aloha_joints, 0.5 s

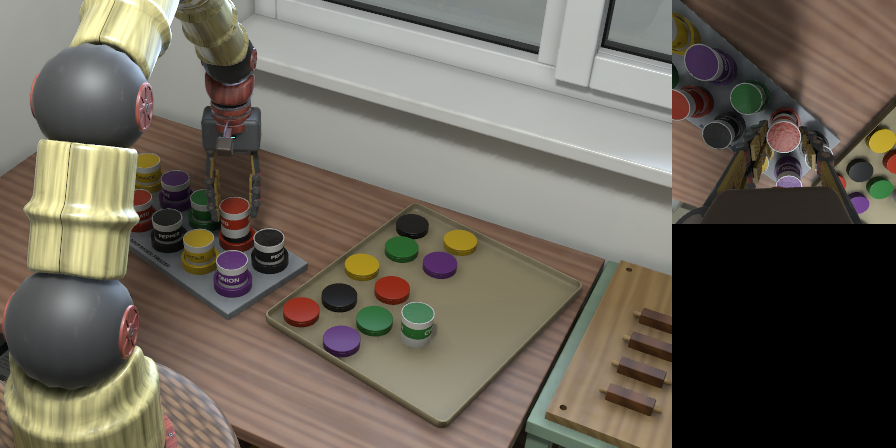R joints -36 34 31 73 0 43 -9, 560 390 95, -1 0 -100, 71 -71 -1, 49. Torso joints 282. Base. Camera -318 -705 1117, 57 56 -60, 71 -70 2
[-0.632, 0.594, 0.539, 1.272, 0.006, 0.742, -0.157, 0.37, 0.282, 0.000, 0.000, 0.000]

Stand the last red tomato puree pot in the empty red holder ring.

[-0.631, 0.633, 0.547, 1.253, 0.006, 0.715, -0.158, 0.35, 0.282, 0.000, 0.000, 0.000]
